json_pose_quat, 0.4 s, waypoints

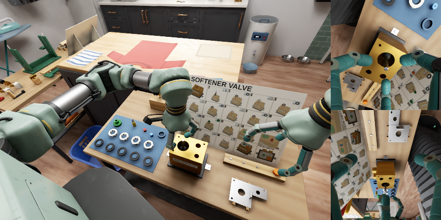R 515 -177 243, -8 27 -96, -97 20 14, 110, tips 0 -63 147, 55 31 147, -55 31 147. L 425 79 167, -1 0 -100, 23 97 -1, 51, tips 0 34 135, 29 -17 135, -29 -17 134. Base. Camera 178 -125 651, 49 49 -72, 64 -76 -8
{"right": {"position": [0.515, -0.177, 0.243], "rotation": [0.051, -0.619, 0.773, 0.131], "gripper": 0.110, "thumb": [0.000, -0.063, 0.147], "index": [0.055, 0.031, 0.147], "middle": [-0.055, 0.031, 0.147]}, "left": {"position": [0.425, 0.079, 0.167], "rotation": [0.006, -0.114, -0.993, 0.002], "gripper": 0.051, "thumb": [0.000, 0.034, 0.135], "index": [0.029, -0.017, 0.135], "middle": [-0.029, -0.017, 0.134]}, "base": [0.000, 0.000, 0.000]}

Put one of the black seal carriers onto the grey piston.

{"right": {"position": [0.515, -0.176, 0.243], "rotation": [0.050, -0.619, 0.773, 0.131], "index": [0.055, 0.031, 0.146], "middle": [-0.055, 0.031, 0.146]}, "left": {"position": [0.381, 0.125, 0.154], "rotation": [0.005, -0.132, -0.991, 0.002], "gripper": 0.052, "middle": [-0.030, -0.017, 0.135]}}
